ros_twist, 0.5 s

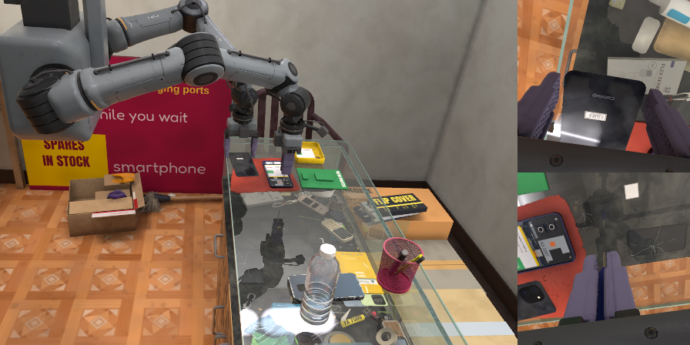R 621 -76 1060, 0 0 -100, 0 -100 0, 9. L 512 182 972, 0 0 -100, 99 11 0, 82. Base. Camera 348 -1236 1723, 14 85 -50, 99 -11 9

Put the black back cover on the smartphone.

right_twist: {linear: {x: 0.000, y: 0.000, z: 0.000}, angular: {x: 0.00, y: 0.00, z: 0.00}}
right_gripper: {position: 0.000}
left_twist: {linear: {x: 0.000, y: 0.000, z: -0.001}, angular: {x: 0.00, y: 0.00, z: 0.00}}
left_gripper: {position: 0.072}
cmd_vel: {linear: {x: 0.000, y: 0.000}, angular: {z: 0.000}}
